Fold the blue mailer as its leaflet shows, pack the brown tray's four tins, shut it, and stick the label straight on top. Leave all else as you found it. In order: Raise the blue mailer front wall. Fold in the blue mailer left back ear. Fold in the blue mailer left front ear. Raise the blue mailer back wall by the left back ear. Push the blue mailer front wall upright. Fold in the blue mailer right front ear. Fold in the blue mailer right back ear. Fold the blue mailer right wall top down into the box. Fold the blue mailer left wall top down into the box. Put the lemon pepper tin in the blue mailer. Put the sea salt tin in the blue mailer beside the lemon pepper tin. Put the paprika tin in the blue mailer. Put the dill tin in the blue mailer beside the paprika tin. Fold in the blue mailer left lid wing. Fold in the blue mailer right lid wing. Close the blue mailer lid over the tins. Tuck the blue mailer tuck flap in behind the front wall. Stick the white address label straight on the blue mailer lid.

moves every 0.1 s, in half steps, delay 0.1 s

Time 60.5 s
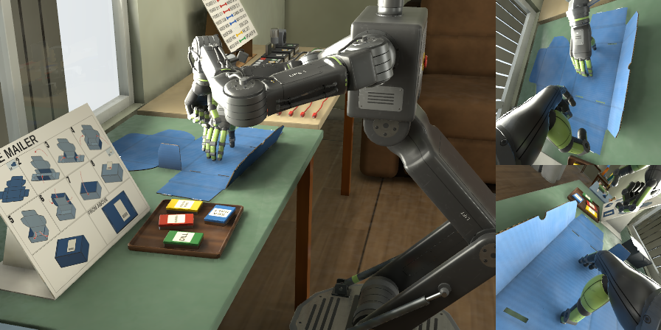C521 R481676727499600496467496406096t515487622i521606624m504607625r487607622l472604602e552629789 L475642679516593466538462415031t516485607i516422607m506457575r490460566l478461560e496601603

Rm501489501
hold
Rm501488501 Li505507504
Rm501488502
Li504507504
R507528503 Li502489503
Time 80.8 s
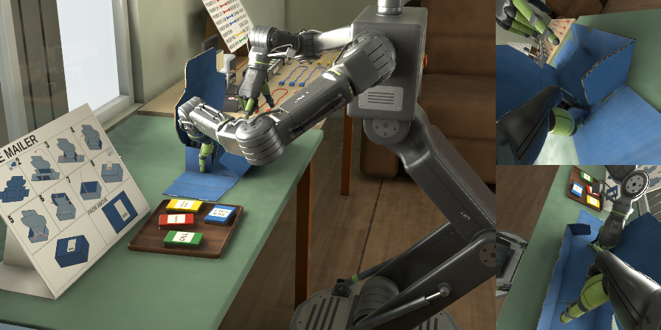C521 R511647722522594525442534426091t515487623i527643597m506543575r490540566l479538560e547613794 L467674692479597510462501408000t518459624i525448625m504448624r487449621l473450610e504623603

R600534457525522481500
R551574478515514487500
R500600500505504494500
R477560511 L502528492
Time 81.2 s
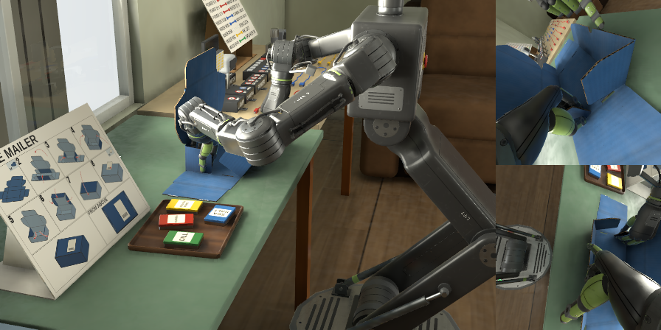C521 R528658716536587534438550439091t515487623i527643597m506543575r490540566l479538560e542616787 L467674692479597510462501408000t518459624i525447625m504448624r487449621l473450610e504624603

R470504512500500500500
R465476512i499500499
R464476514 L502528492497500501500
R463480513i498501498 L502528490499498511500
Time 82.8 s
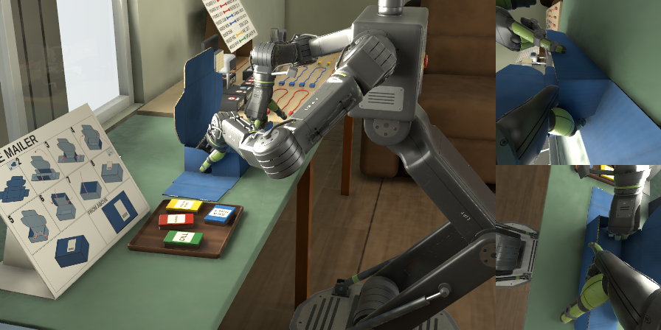C521 R516658720536586535439551439092t515487623i525645594m506543575r490540566l479538560e542615787 L468674692442579518467498406000t515461624i520449624m504448625r488449621l472450610e514627592

Ri502500502
Ri502495507 L496526494497498501500
Ri501495507 L499526493499498511500
Ri499493508 L502526492504498520500
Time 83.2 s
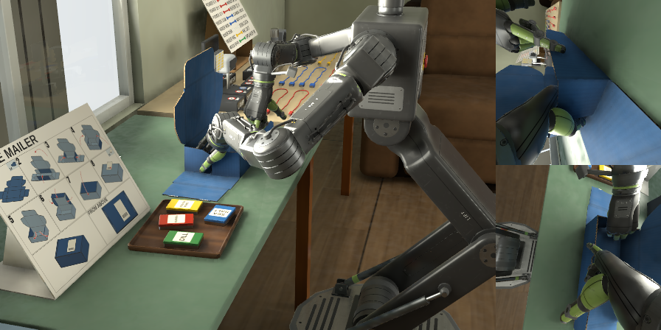C521 R516658720536587535439550439091t515487623i528643598m506543575r490540566l479538560e542615787 L468674692440578519467497406000t515461624i520449624m504448625r488449621l472450610e514627592

Ri497496504 L504526491506498525500
Ri496502497 L504524491504498524500
Ri498505493 L504526491502498519500
Ri497506492 L506530492
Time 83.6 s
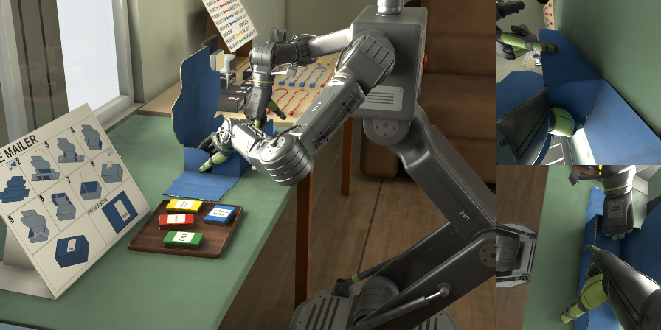C521 R516658720536587535439550439089t515487623i527639602m506543575r490540566l479538560e542615787 L468674692430569521468496405000t516460624i520448625m504448625r488449621l473450609e518630590

Ri498508489
Ri498510487
Ri497507491 L505528494
Ri496502499
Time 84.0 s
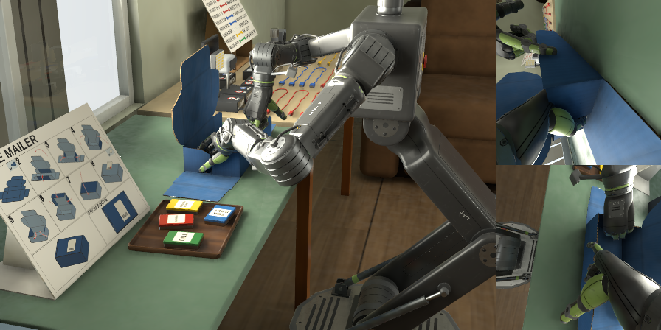C521 R516658720536586535439550439092t515487623i528645593m506543575r490540566l479538560e542615788 L468674691430569520469496405000t516460624i520447625m504448625r488449620l473451609e518630590

Ri495497505
Ri495496506
R502498505i495494508
R528498535i496495506
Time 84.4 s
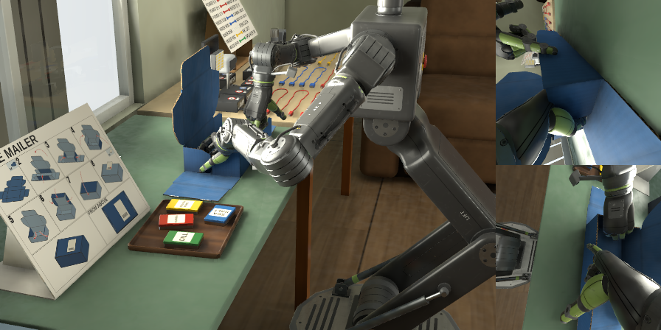C521 R516658720536586535439550439091t515487623i526643598m506543575r490540566l479538560e542615787 L468674692430569520469496405000t516460624i520447625m504448625r488449620l473451609e518630590

R552500571500500500500i498498501
R554500596500496500500i502505494
R540500607500494500500i504505494
R529500611500494500500i503505494
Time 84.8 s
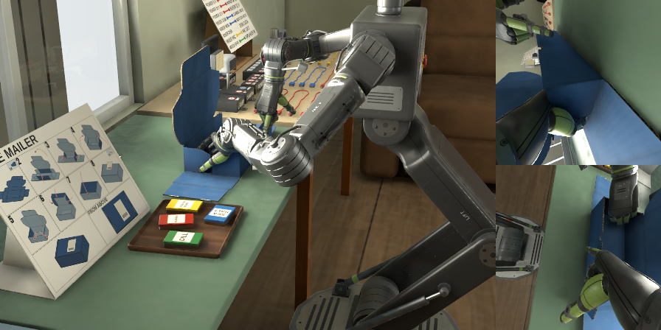C521 R525658736535587535440550438089t515487623i524640601m506543575r490540566l479538560e553614799 L468674692430569520469496405000t516460624i520447625m504448625r488449620l473451609e519630590

R526500612501494498500i502505494
R527500610501494498500
R524500607500494500500i501504495e597460544
R510498587i501501499e568470525 L504528491
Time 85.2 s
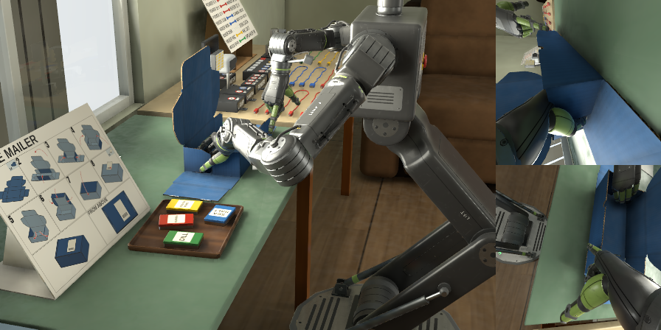C521 R530658761534587537443550435092t515487623i526645595m506543575r490540566l479538560e575609813 L468674692430569520469496405000t516460624i520447625m504448625r488449620l473451609e519630590

R490498562e532484511
R464500534
R446498516503500499500 L504530491
R438498499i498502496
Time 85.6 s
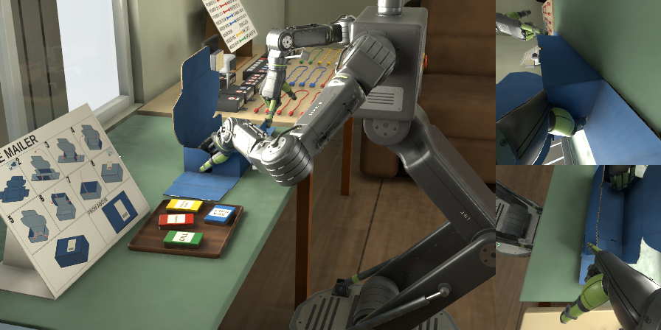C521 R527658773533587537443550434092t515487623i529645595m506543575r490540566l479538560e583605817 L468674692430569519469495405000t516460624i520447625m504448625r488450620l473451609e518631590

R436498490i496505493 L504530491
R441498474i494505493
R448498460i494505493
R460498450i497504493
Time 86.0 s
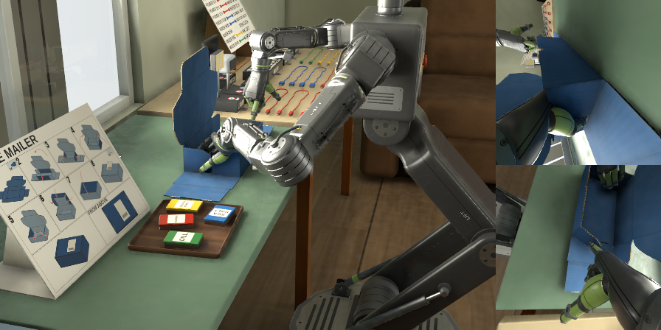C521 R514658770534586537444550434093t515487623i525648591m506543575r490540566l479538560e572607812 L468674692430569519469496405000t516460624i520447625m504449625r488450620l473451609e519631590

R468498445499498502500i502503494
R478498448499488502500i507503495
R484498455500480500500i512503494
R493498459500478500500i513502495
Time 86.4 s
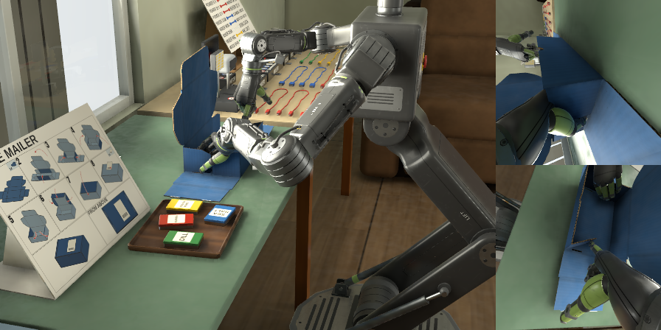C521 R508658759531587539447550431094t515487623i527650588m506543575r490540566l479538560e561609807 L468674692430569520469496405000t516460624i520447625m504449625r488450620l473451609e519631590

R505498458500480500500i509499500
R521498455500486500500i502497504
R534498456i492494509
R527500471i485490513
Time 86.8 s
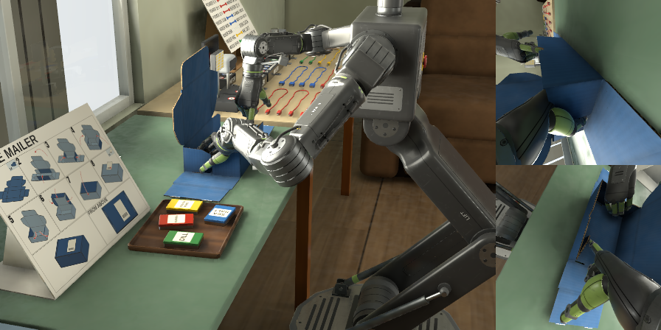C521 R510658751526586543456550426093t515487623i535648590m506543575r490540566l479538560e556611803 L468674692430569520469496405000t516460624i520447625m504449625r488450620l473451609e519631590

R508496493i486488513
R484478515500502500500i487488511e496482503
R468458534i495493506e497470507
R472448544500510500500i504503498
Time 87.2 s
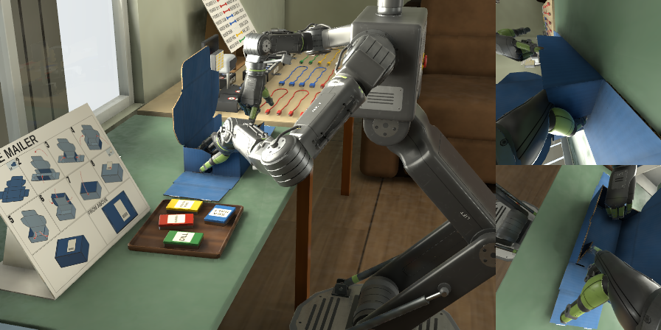C521 R509655751526587543455550426086t515487623i516634605m506543575r490540566l479538560e556610803 L468674692430569520469496405000t516460624i520447625m504448625r488450620l473451609e519631590

R482448556500518500500i510509493
R487464578500518500500i509509492
R487484598500514500500
R483494609502512501500i502502497
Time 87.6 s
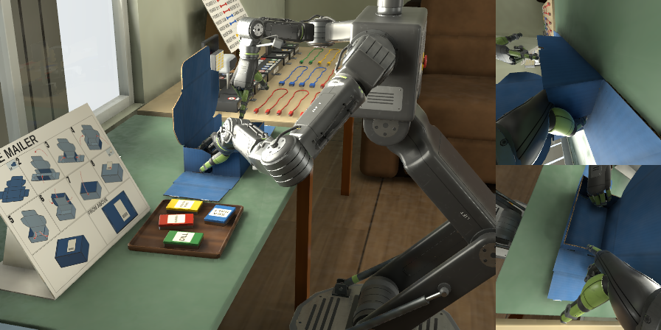C521 R506647765531587539448550431091t515487623i526643598m506543575r490540566l479538560e559604807 L468674692430569520469496405000t516460624i520447625m504448625r488450620l473451609e519631590

R485496601502510501500i501503496
R492496563i501504495
R497498521
hold
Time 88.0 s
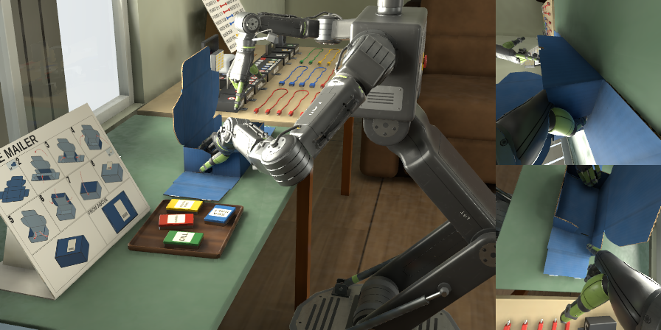C521 R503646783533587537443550434091t515487623i527644596m506543575r490540566l479538560e566602811 L468674692430569520469495405000t516460624i520447625m504448625r488450620l473451609e519630590

R500498496i500500499
hold
hold
Ri500503497
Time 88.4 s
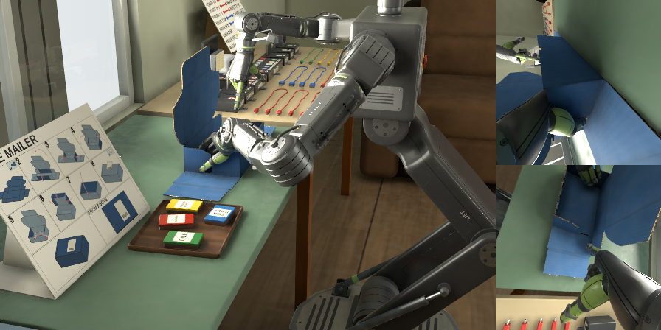C521 R503646783533587538444550434091t515487623i527643598m506543575r490540566l479538560e566602811 L468674692430569520469496405000t516460624i520447625m504448625r488450620l473451609e519631590

R502496496
Ri500502497
Ri500498502
hold
hold
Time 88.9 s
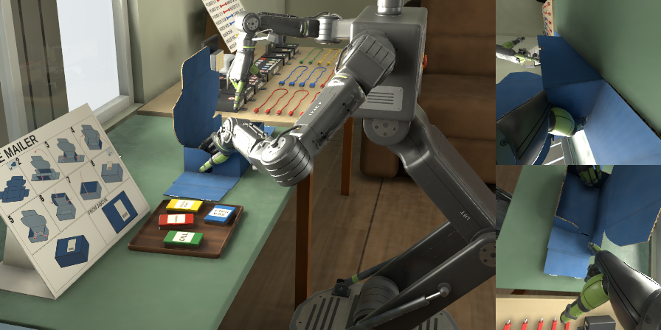C521 R503646782533587538444550434091t515487623i527644596m506543575r490540566l479538560e566602811 L468674692430569520469496405000t516460624i520447625m504448625r488450620l473451609e519631590

R482514529500498500500
R464528558500494500500
R448534562501490498500
R436536547500490500500
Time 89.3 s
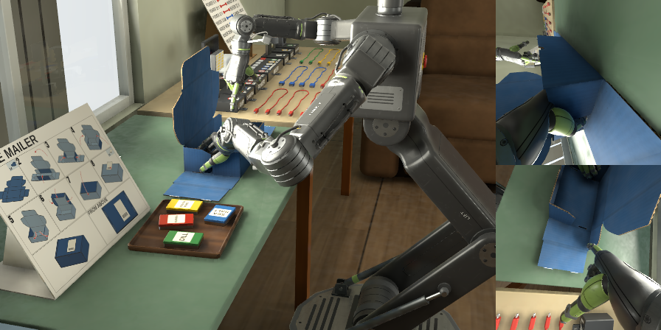C521 R498650791532587538446550433091t515487623i527643597m506543575r490540566l479538560e565603810 L468674692430569520469496405000t516460624i520447625m504448625r488450620l473451609e519631590

R433546524502494501500
R442552501502496501500e451514463
R460534472e465508472
R486510451e486506487
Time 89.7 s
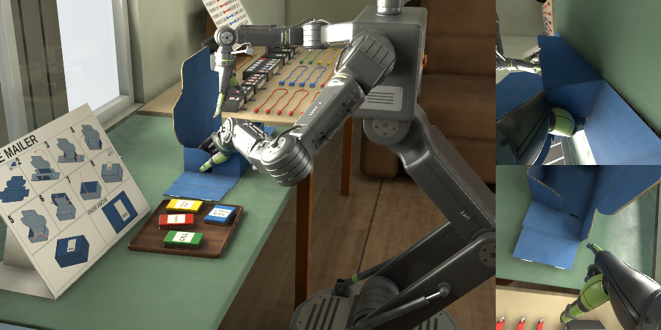C521 R485660795531586539449550430091t515487623i527643597m506543575r490540566l479538560e554606803 L468674692430569520469496405000t516460624i520447625m504448625r488450620l473451609e519630590

R519496451e512504508
R545494466
R554494470500502500500
R551492462500508500500
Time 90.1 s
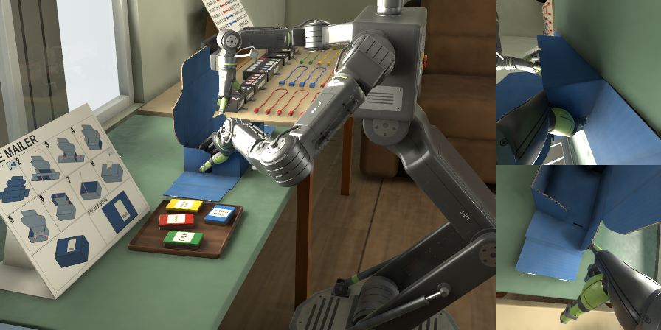C521 R490660786530586540448550431091t515487623i526643597m506543575r490540566l479538560e556607804 L468674692430569520469496405000t516460624i520447625m504448625r488450620l473451609e519631590

R542490454500514500500i501500500
R537490446498518499500i503500499
R529492443498520499500i504501499 L502530490
R524494440500524500500i505502497
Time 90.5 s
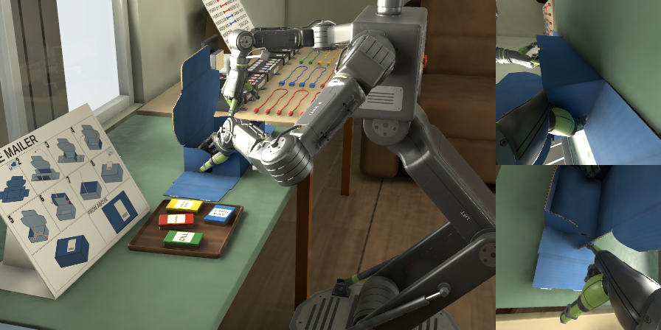C521 R499659777534587536441550437090t515487623i526642598m506543575r490540566l479538560e562608807 L468674692430569520469496405000t516460624i520447625m504448625r488450620l473451609e519630590

R516494439500524500500i504503497
R510496438498524499500i502503497
R503498437498526499500i499502497
R494498437500528500500i496500499
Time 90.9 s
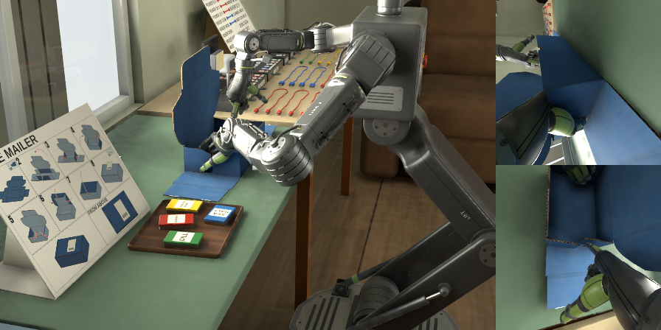C521 R503658764541587529430550449092t515487623i529645595m506543575r490540566l479538560e560609806 L468674692430569520469496405000t516460624i520447625m504448625r488450620l473451609e519630590

R484498439500530500500i495504495e466504475
R476498444500528500500i496505493e461502470
R460498459500518500500e458500467
R451498472i502504493
